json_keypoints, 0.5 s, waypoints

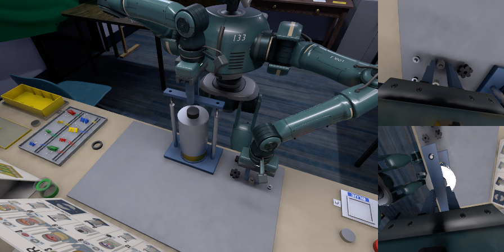R 390 3 292, 1 1 -100, 100 0 1, 26. L 417 234 31, 0 1 -100, 1 -100 -1, 28. Base. Camera 859 208 672, -64 -30 -70, -41 91 -2
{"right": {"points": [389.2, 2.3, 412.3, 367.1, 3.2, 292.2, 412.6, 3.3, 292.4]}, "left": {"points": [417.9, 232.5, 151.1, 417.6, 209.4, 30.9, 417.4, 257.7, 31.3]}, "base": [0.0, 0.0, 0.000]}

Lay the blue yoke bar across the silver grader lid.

{"right": {"points": [388.7, 2.8, 393.5, 378.9, 3.5, 273.5, 398.9, 3.4, 273.5]}, "left": {"points": [417.9, 233.4, 143.9, 417.3, 209.2, 23.9, 417.4, 257.6, 23.9]}, "base": [0.3, -0.5, 0.000]}
